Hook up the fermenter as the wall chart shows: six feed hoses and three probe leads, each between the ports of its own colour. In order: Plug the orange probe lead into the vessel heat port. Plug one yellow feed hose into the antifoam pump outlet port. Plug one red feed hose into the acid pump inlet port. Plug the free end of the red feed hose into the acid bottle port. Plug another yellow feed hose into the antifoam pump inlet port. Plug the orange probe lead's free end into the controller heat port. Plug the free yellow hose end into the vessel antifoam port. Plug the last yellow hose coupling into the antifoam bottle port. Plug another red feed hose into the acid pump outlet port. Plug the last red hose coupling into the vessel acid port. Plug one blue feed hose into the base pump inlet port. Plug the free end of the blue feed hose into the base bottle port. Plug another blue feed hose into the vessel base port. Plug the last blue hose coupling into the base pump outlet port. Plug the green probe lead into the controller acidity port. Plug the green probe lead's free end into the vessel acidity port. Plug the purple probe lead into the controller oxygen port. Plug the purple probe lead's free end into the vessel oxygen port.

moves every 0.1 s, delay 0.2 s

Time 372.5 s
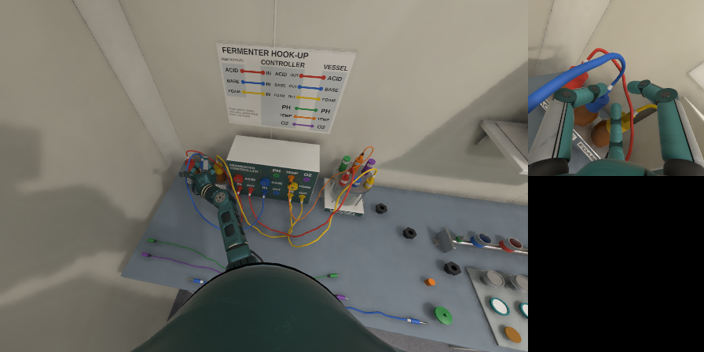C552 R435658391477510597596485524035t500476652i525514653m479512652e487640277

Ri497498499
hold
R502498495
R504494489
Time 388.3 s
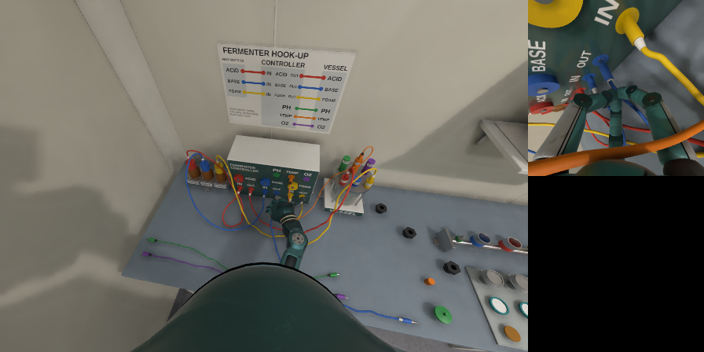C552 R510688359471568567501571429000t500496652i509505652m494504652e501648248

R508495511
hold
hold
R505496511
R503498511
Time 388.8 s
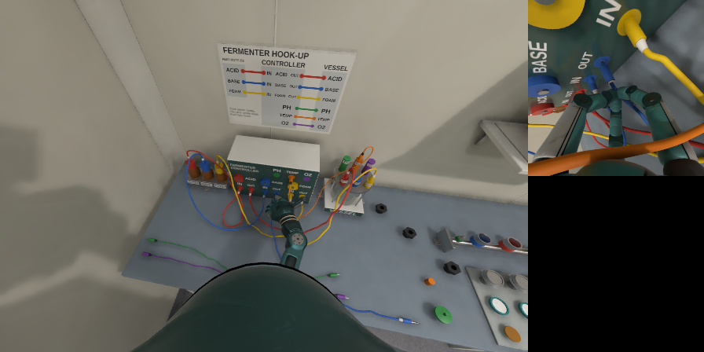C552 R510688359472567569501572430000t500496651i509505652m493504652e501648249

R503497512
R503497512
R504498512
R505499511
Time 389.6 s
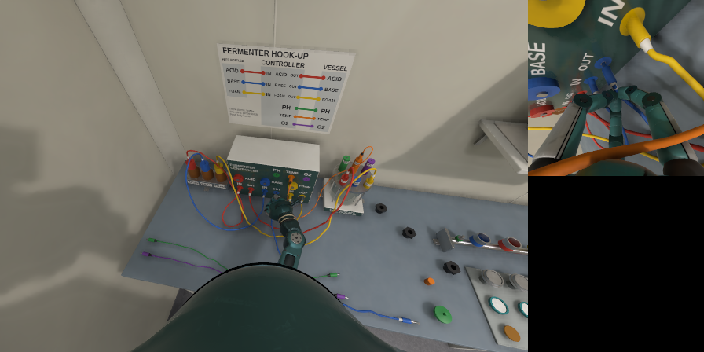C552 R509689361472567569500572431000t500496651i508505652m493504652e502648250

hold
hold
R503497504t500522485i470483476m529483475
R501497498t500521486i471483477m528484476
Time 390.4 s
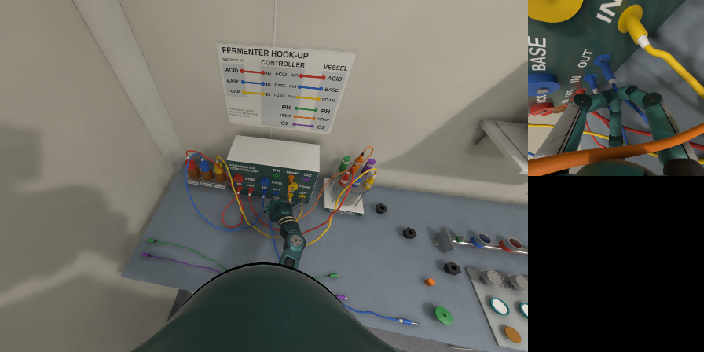C552 R508688358473567569500572431000t500496652i508505652m493504652e500648246

Rt500487501i507504500m492505500
Rt500485502i508505501m490506501
Rt500485503i508505501m489506502
Rt500494501i505503501m493504501
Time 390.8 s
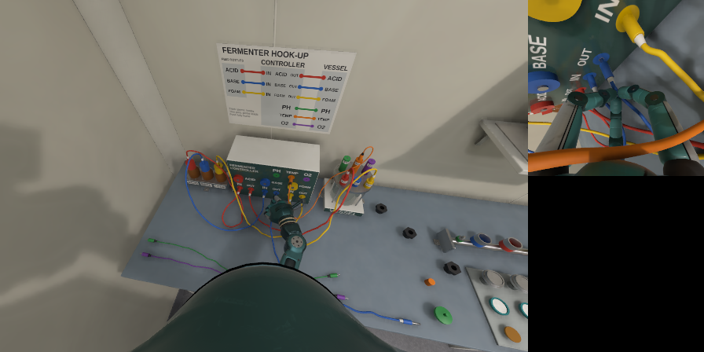C552 R509688357472567569501572431003t500492650i511506651m492505651e500648246

Rt500499500i501501500m498501500
R500500499t500502500m501499500
R503497501i499499500
R505495504
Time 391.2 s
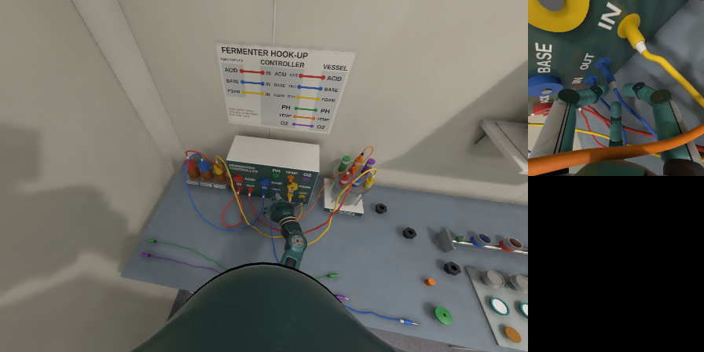C552 R509687358473566570500573431025t500479653i518510652m482511653e500648246

R505497506
R503499505
R502499503
hold
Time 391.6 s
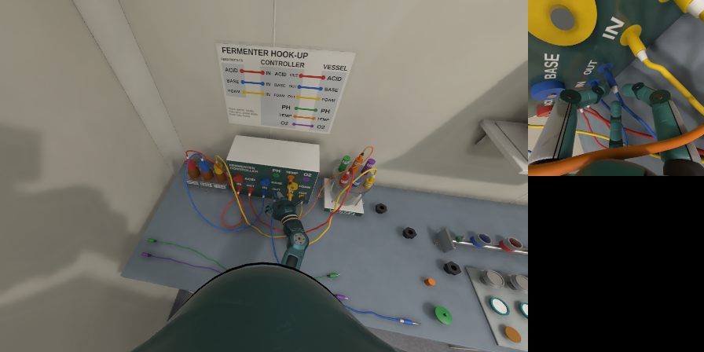C552 R511686360473566570500573431022t500481653i517510652m483510653e501648247

R500500500
hold
Rt500501500
Rt500506500i496497500m505497500
hold
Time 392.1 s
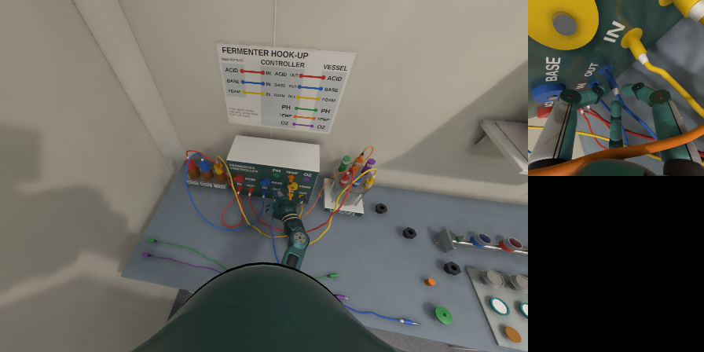C552 R512686360473566570500573431022t500481653i517510652m483510653e501648248

Rt500506500i495497500m505497500
Rt500506500i495497500m506497500
Rt500500499i495497500m506497499
Rt500499499i497498500m507496499
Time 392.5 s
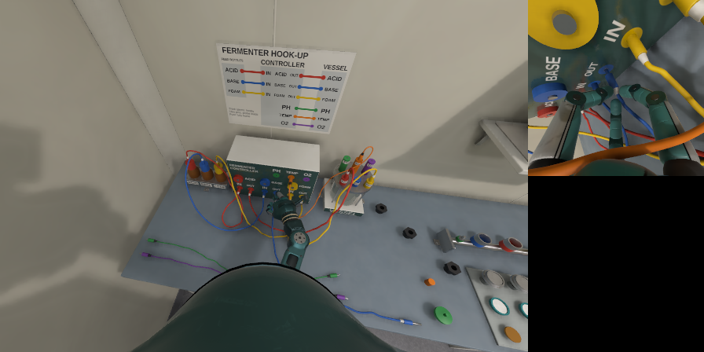C552 R511686360473566570500573431013t500486653i513507653m486508653e501648248

R500501501i499500499m508496498
Rt500505498i493496496m508495495
Rt500507498i491495495m510494494
Rt500506498
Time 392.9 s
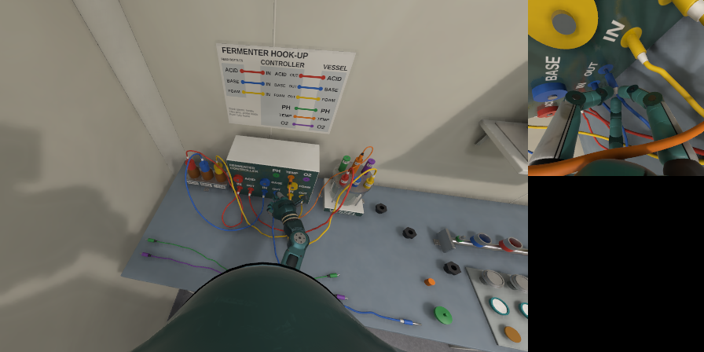C552 R511686360473566570500573431009t500487652i511506653m489507655e501648248

hold
Rm509495495
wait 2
R501499503
R502498505
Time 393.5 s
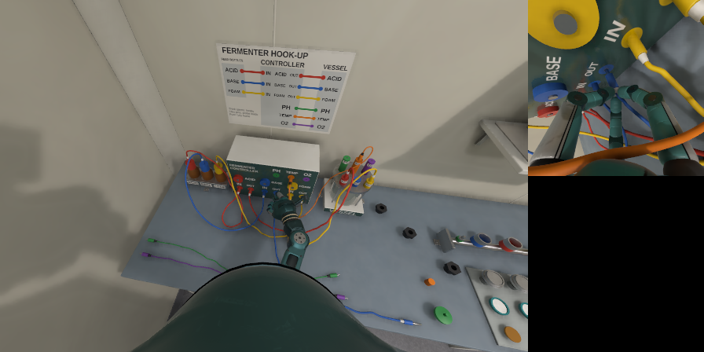C552 R511686360473566570500573432007t500489652i510506653m490506654e501648248

R502497507
R502498509
R502499509
R502500509
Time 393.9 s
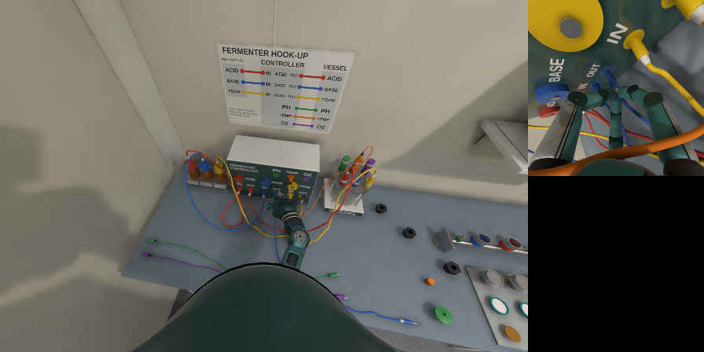C552 R512685361473566570500573431005t500491651i510506653m490506653e502648250

R503501509
R503500509
R502499509
R502499510
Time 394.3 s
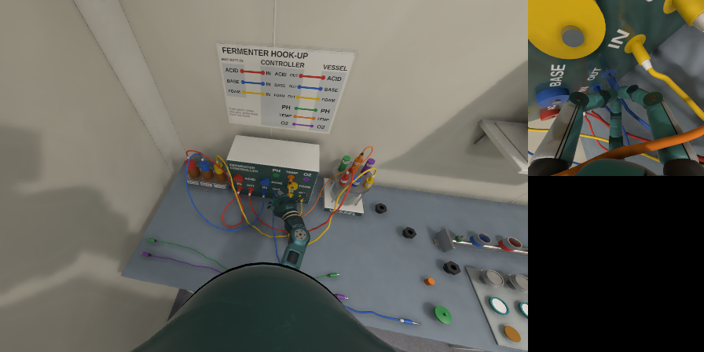C552 R512685363473566570500572431004t500494650i510506652m489506653e502647251

hold
hold
R501499504
R500499499500500500500t500497501i496498497m505497496
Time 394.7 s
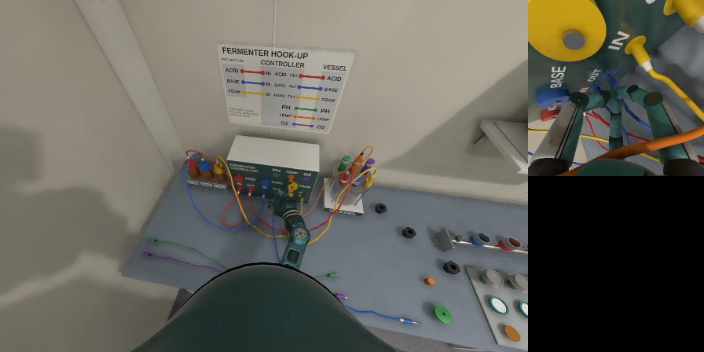C552 R512685363473567569500572431003t500494650i510506652m489506653e502647252

R500500499t500490502i503501499m498501498
R500500498500500499500t500487502i507504500m493504499
R499498493504500494500t500489502i508505501m493504500
R497498488508501489500m493504500
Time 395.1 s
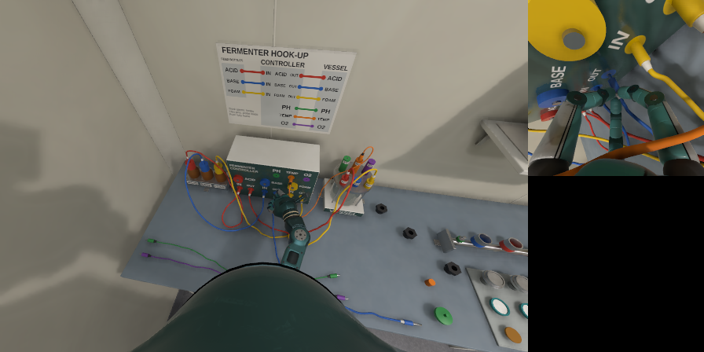C552 R512685361473567569500572431009t500488651i511506651m488507652e502647249

R497499488509502488500t500498500i503502500m497502500
R497500492508502489500m499500500
R498502496507501491500
R498502497506501491500
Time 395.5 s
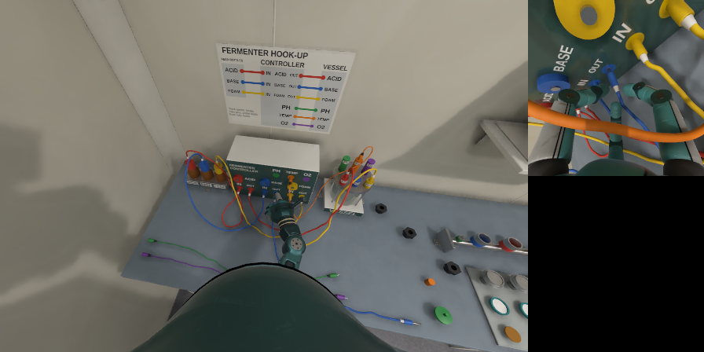C552 R512684358484562577510578439025t500480652i518510652m481511652e499648244

R498502497506501491500
R498501497507501491500
R499501498507501490500i499500500
R499502498507501490500
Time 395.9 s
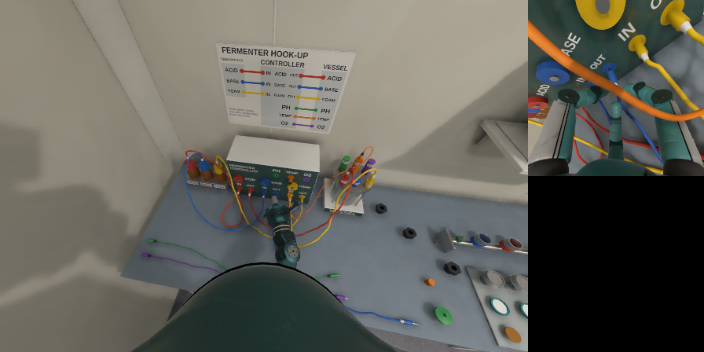C552 R511685356494556583520582446025t500479652i518511652m482510652e498648240

R498503500506501491500
R499503501506501492500
R500502501506501492500
R500502501506501491500m500500501
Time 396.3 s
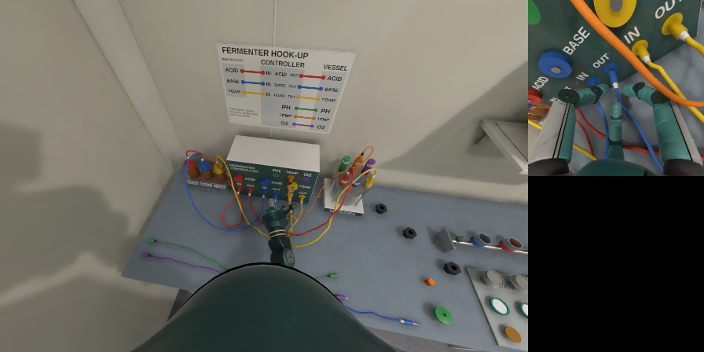C552 R510685356503548588531583454024t500479652i518510652m483510652e498648238

R499503504508501489500
R500504507510502487500
R501503510509502487500
R502502513508502488500
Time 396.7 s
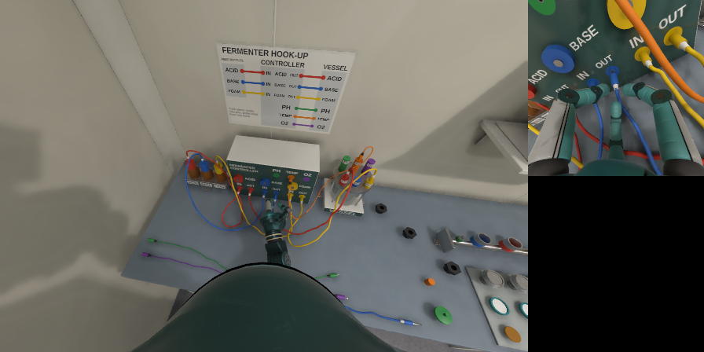C552 R510686357510537592543582462024t500479652i518510652m482510652e498648240

R503501516505501493500
R504500517
R504499517
R504498516m498501502
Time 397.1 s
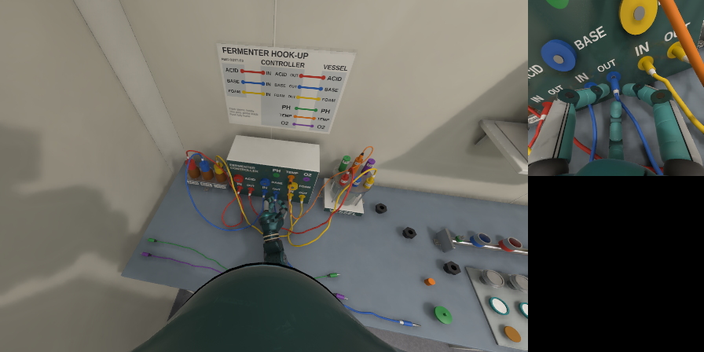C552 R511687361517527595553579468023t500479652i518510652m483510651e500648248

R503498514m497502503
hold
Rm496502504
hold
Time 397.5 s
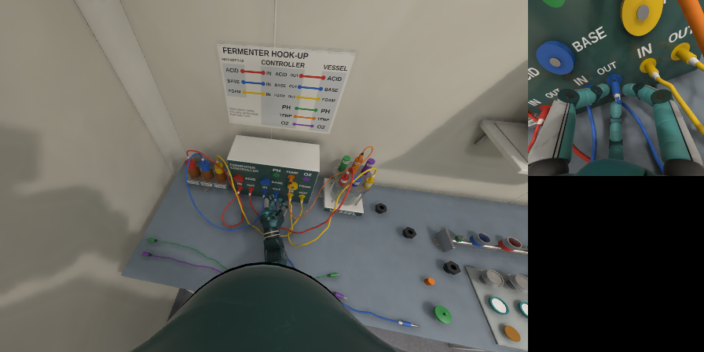C552 R511688364517527595553579468023t500479652i518510652m484509650e501648251

Rm495503505
hold
R502499506t500494500i505503500m488507505
R499500499m490506502
